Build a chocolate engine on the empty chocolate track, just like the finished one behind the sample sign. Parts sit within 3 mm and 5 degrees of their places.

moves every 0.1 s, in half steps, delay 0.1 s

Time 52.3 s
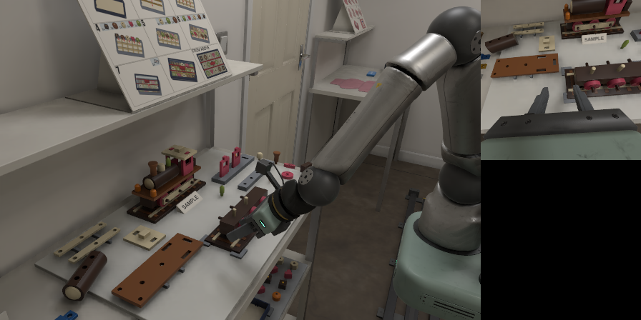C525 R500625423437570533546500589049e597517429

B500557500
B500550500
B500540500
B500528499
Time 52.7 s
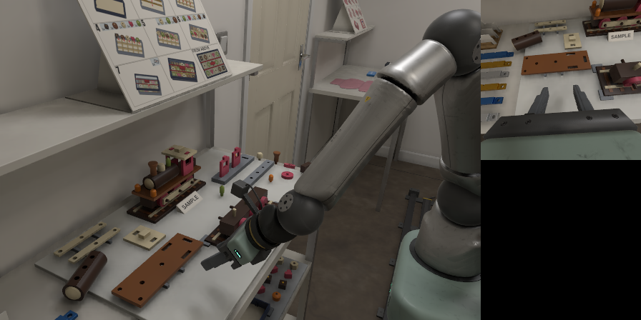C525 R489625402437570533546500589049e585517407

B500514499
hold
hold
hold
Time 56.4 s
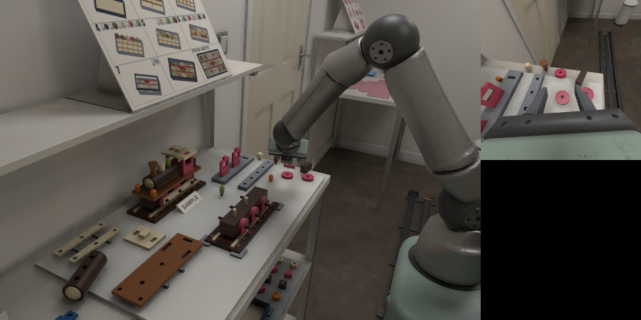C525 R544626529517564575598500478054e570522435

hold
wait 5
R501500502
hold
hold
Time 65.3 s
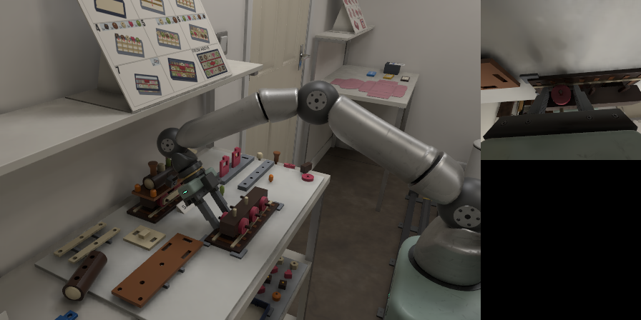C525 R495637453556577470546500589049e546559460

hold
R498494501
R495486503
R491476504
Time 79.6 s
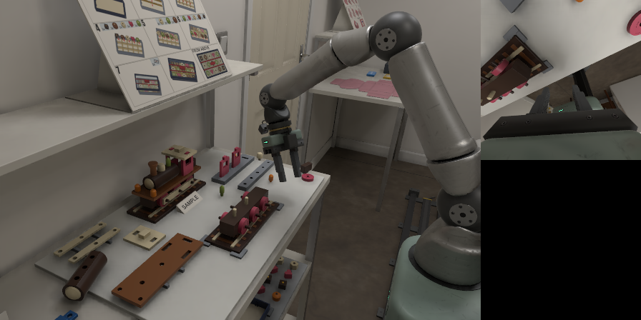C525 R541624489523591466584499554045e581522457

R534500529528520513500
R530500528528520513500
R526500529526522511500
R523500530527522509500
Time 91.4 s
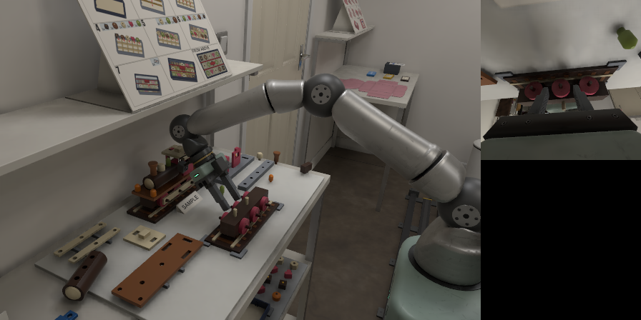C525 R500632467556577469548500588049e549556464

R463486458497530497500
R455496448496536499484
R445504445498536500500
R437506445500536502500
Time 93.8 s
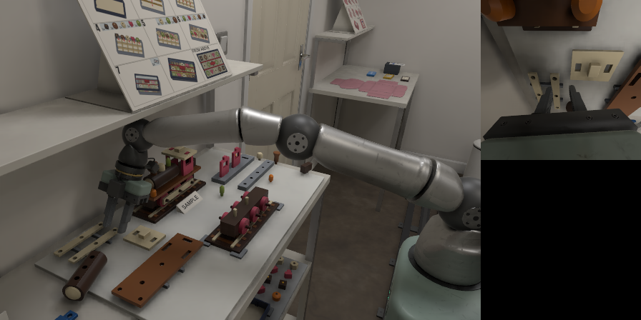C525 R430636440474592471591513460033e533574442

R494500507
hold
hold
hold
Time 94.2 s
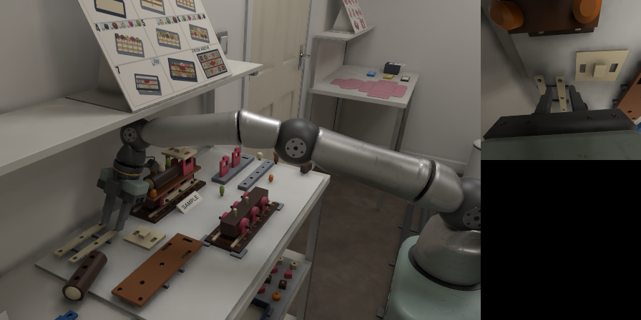C525 R428636443472593476587514454033e533575441

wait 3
R498510500
R496520499
R495526497
R495524497
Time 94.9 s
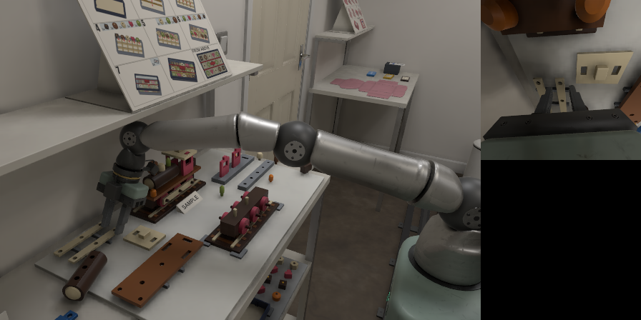C525 R427638442473593476588514454033e532577441

R496518499
R498512500
hold
hold
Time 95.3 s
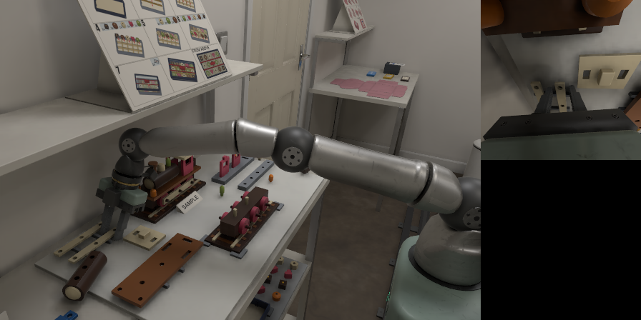C525 R427642442472593476587514454033e532580441

R500500500500500500479
hold
hold
hold
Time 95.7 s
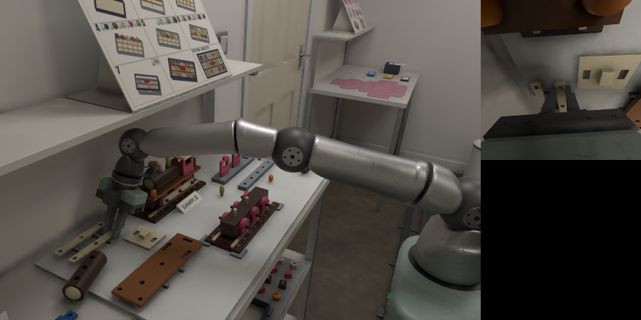C525 R426642442472593476587514454017e532580440

hold
hold
hold
R500492500
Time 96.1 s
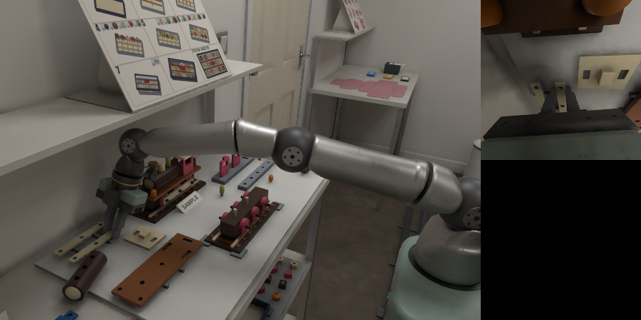C525 R426642442472593476587514454017e532580440

R500486500
R507480504498506501500
R517478508495514503500
R534478512493524504500
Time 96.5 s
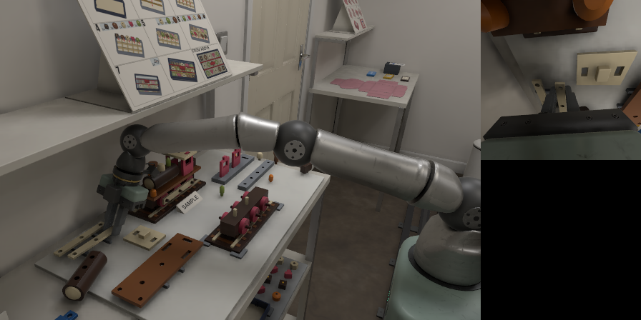C525 R427639443471593476586514451017e532576441

R548486516493532504500
R561486519493534502500e555396511
R569486521494536501500e558406508
R579484523496536499500
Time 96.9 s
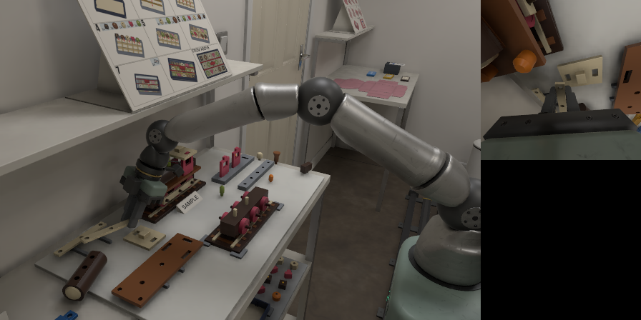C525 R438635446463590479571513431017e542553443

R587482523497536497500
R595480525496534493500
R599478526495530488500
R603476525494526484500
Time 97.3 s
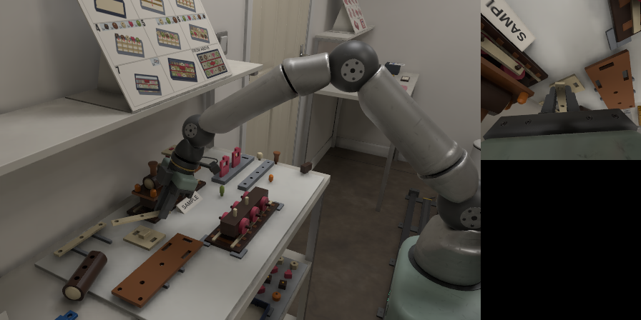C525 R458631451460591486551509414017e556535441

R603476523492524482500
R603476523489520479500
R603478523485518476500
R598480520480516474500
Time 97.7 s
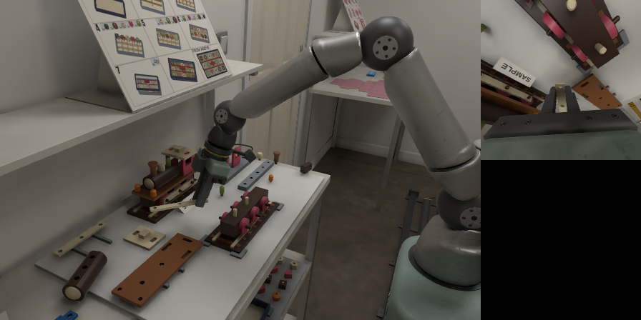C525 R481625457470594486535497406017e569523439

R592482519476512473500
R582484518473510475500
R574488516473510477500
R566492516470510480500
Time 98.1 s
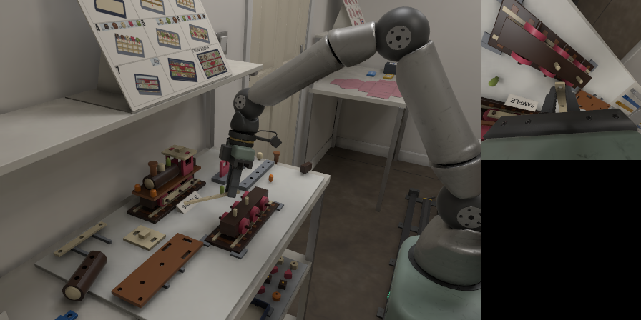C525 R500622461485595471523475406017e577519442

R556494516467510482500
R550496514467510484500
R544498513466512488500
R540498514465512491500
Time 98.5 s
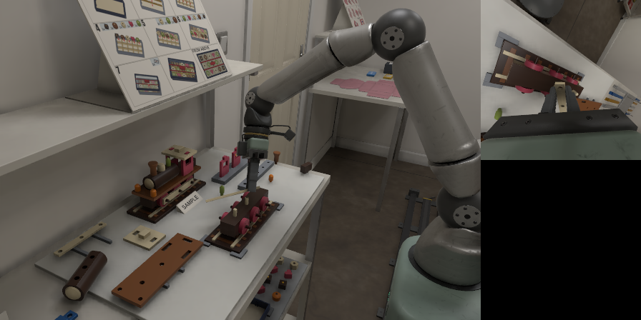C525 R511621464493588453512454412017e578520448

R535500515467512492500
R531502516467514494500
R529504515466514498500
R527504515467514500500
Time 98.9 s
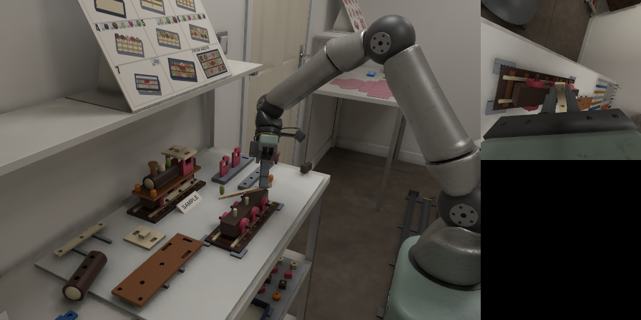C525 R520621467491572431499430428017e578524457

R523504514467516500500
R519506515467516502500
R517508516468516504500
R516508518468516506500
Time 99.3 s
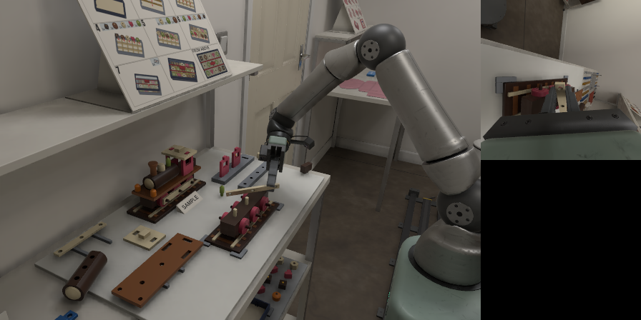C525 R525622470481552417493415448017e578529467

R514508518467516508500
R512508517469518511500
R510508517470518511500
R508508516472516512500e515534547
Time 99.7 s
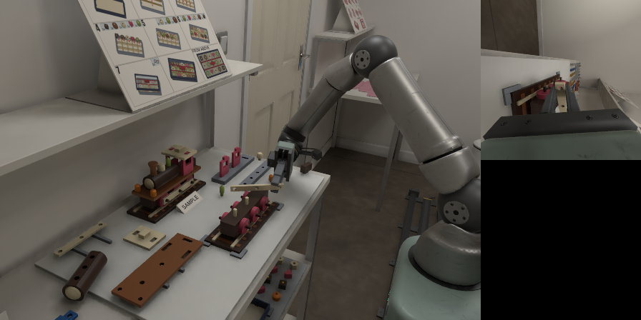C525 R528623474467529410494404471017e580536478

R506508516477514511500
R505506512484510508500
R504504507490506506500
R501502504
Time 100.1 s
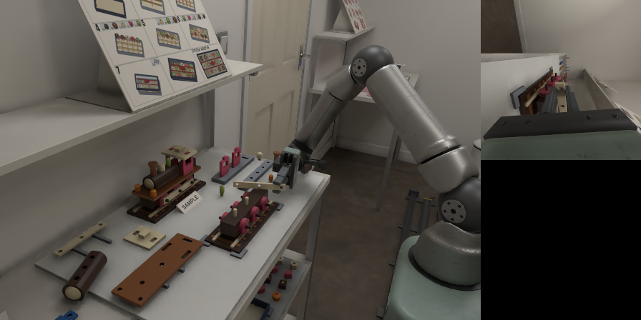C525 R529625477458513410498401486017e582543487

hold
hold
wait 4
R500502500
R500504498
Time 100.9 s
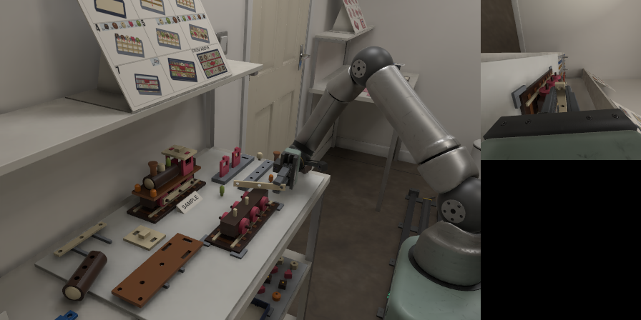C525 R529625478457512411499401487017e582544488

R500508498
R500510500500500498500
R500508500
R500504500
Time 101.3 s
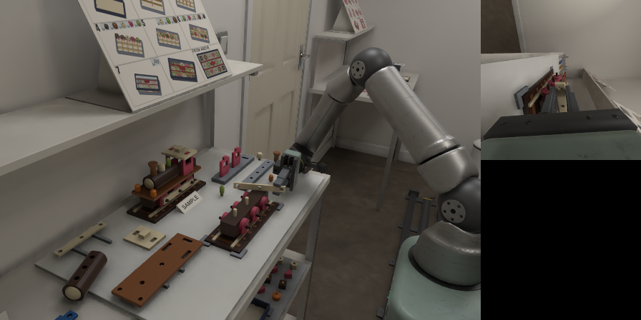C525 R529627478457512411499401487017e582544488

R500502500
hold
hold
hold
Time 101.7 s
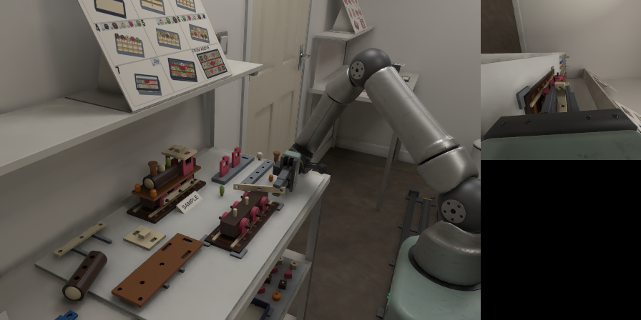C525 R529627477457512411499401487017e582545488

R500500500500502500510
hold
R500500500500500500500
hold
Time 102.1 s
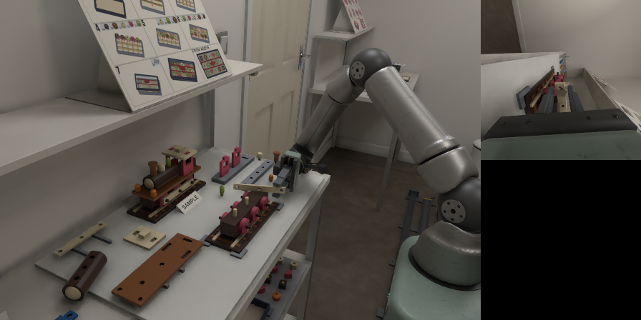C525 R529627477456512411499401487027e582545488

hold
hold
hold
R502500507
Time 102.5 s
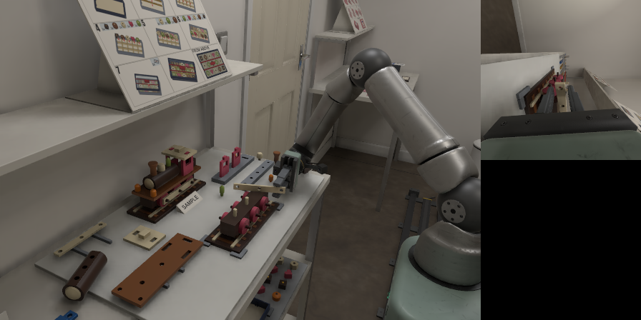C525 R529627477456512411499401487027e582545488

R507498514
R512496526504500499500
R513494530509498498500
R505492522521496499500
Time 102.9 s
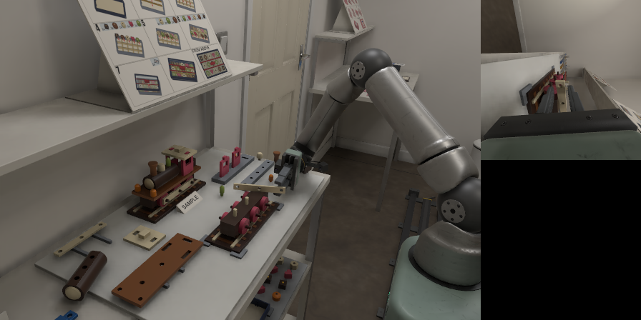C525 R531627481456513411499401486027e583545489

R495492511531494499500
R489490501537496499500
R488492499537496499493
R484492496537496501500
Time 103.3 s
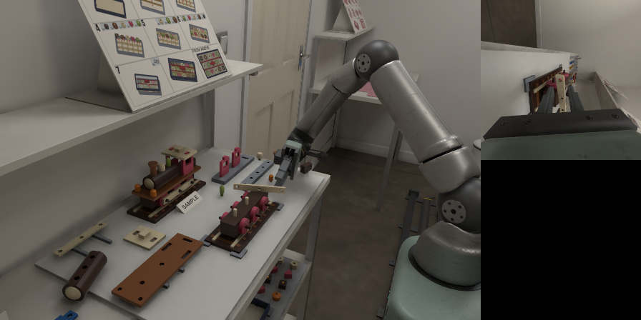C525 R530625484459532414498406466027e584538483

R483494496537498501500
R483492494539500501500
R481492495539500501500
R480492497539500501500
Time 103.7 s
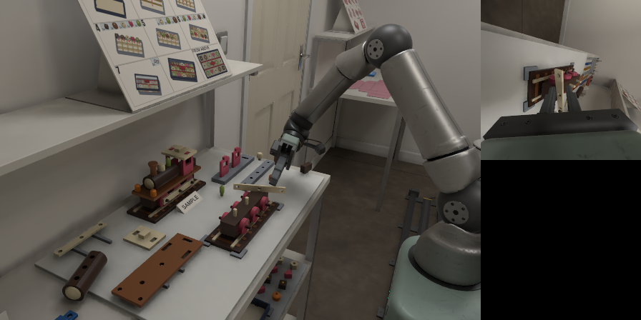C525 R527623483460555426500420441020e585528472

R478492497536502503500
R479492495536504505500
R479492495538504505500
R479492495538504505500
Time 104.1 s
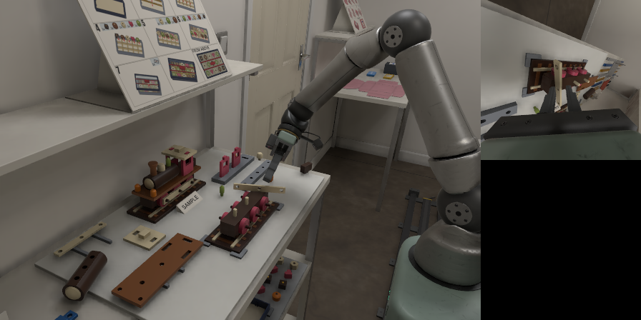C525 R522622482458572445500439421020e588520460

R478492497538506505500
R478494497537508507500
R476494496535508507500
R476494496535508509500
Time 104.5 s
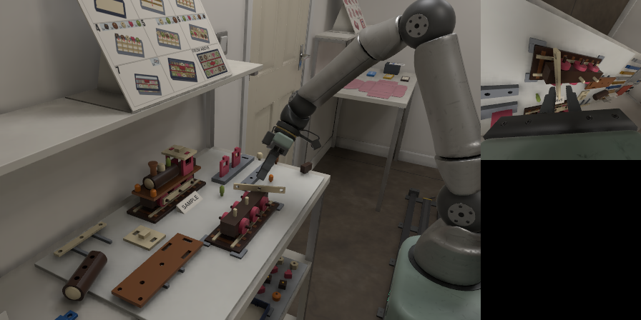C525 R517620481453583469499465406020e593514449

R478496497535510509500
R482496498533510510500
R484498500529508509500
R490500500519508507500
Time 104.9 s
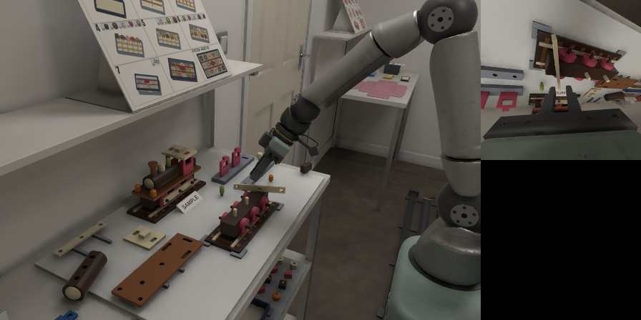C525 R512619480446584494494489401020e597510441

R494500499512506503500
R498500500506502501500
R500500500
hold
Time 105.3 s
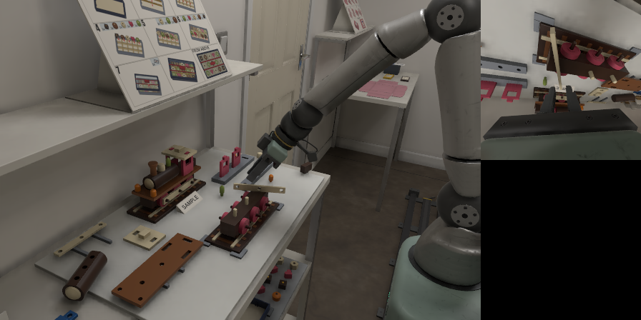C525 R511619480443582505490500400020e599509439

hold
hold
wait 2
R498508501
R496518501502500500500
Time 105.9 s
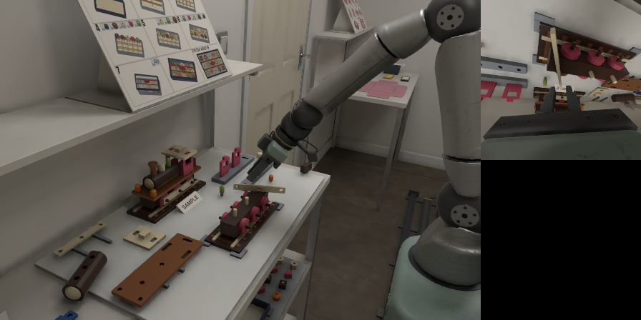C525 R511619480443582505490500400020e599509439

R494524501
R496524501
R496516501
R498508501
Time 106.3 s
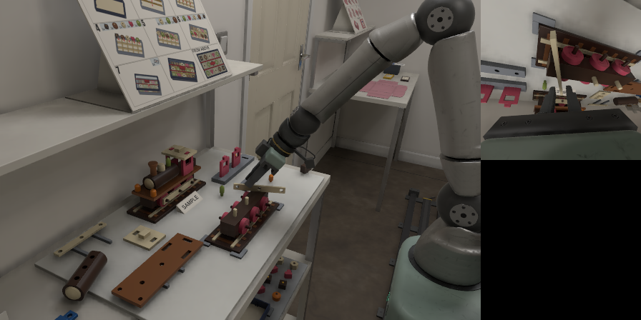C525 R510624481443582506490500400020e596511442

hold
R500502500
hold
R500500500500500500480
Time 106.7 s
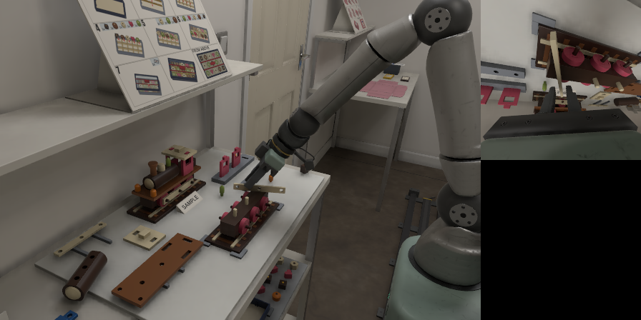C525 R510625481443582506490500400020e595511443

hold
hold
hold
hold
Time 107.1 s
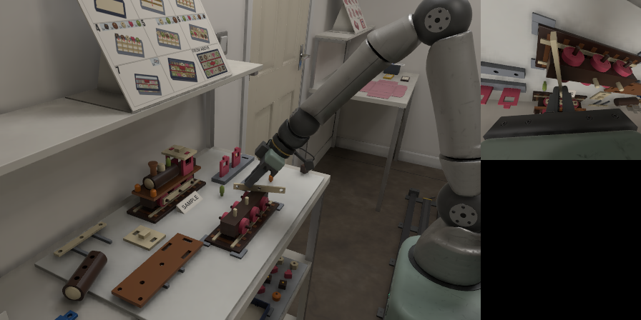C525 R510625481443582506490500400005e595511443

hold
R500494500
R500484500
R500466498500498500500
R499450496500494500500
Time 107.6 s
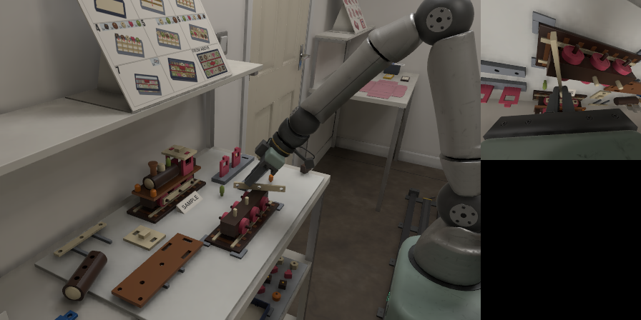C525 R510623481443582506490500400005e596511442

R501430488500482500500
R503420480500472500500
R507430473498466500500
R506448467498462500500
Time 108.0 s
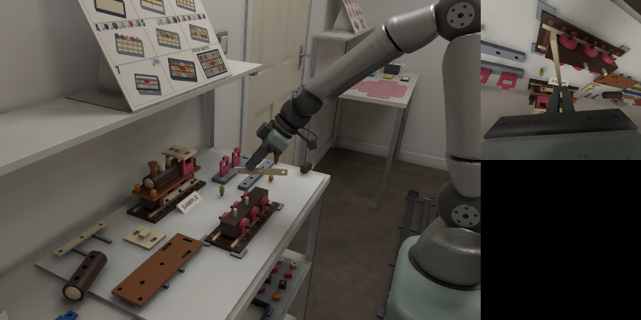C525 R510611479442582501500501400005e603508436

R505468462500460500500
R507482456500462500500
R507496454500462500500
R508508452500462500500
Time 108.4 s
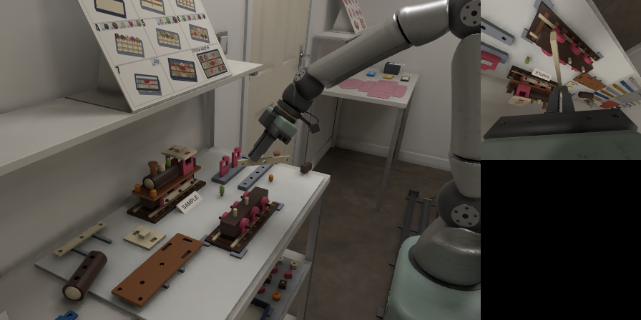C525 R511601470445582482531500405005e606507434

R510522453498462500500
R510532453498462500500
R509544455500462500500
R511556457500462500500
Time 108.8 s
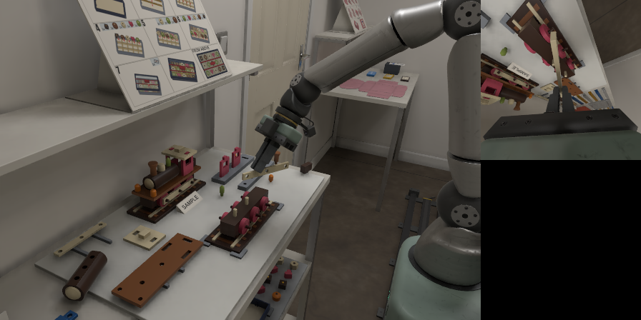C525 R513605460453582467557500418005e604508436

R510568461500462500500
R509576465500462500500
R509578473500466500500
R507576481500470500500
